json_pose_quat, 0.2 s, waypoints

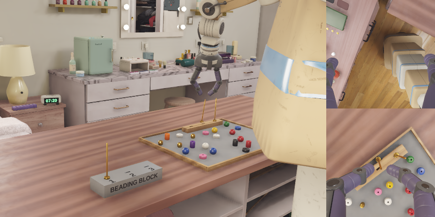R 380 -698 134, 10 -26 -96, -93 -37 0, 17, tips 0 -18 146, 0 17 146. L 454 280 307, 0 0 -100, 0 -100 0, 126, tips 0 75 146, 0 -74 147. Base. Camera 55 604 410, 33 -91 -25, -93 -35 4
{"right": {"position": [0.380, -0.698, 0.134], "rotation": [0.080, 0.818, -0.558, 0.115], "gripper": 0.017, "thumb": [0.000, -0.018, 0.146], "index": [0.000, 0.017, 0.146]}, "left": {"position": [0.454, 0.280, 0.307], "rotation": [0.001, -1.000, 0.000, 0.001], "gripper": 0.126, "thumb": [0.000, 0.075, 0.146], "index": [0.000, -0.074, 0.147]}, "base": [0.000, 0.000, 0.000]}

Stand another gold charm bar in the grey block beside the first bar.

{"right": {"position": [0.380, -0.697, 0.134], "gripper": 0.018, "thumb": [0.000, -0.018, 0.145], "index": [0.000, 0.016, 0.146]}, "left": {"rotation": [0.001, -1.000, 0.000, 0.002]}, "base": [0.000, 0.000, 0.001]}
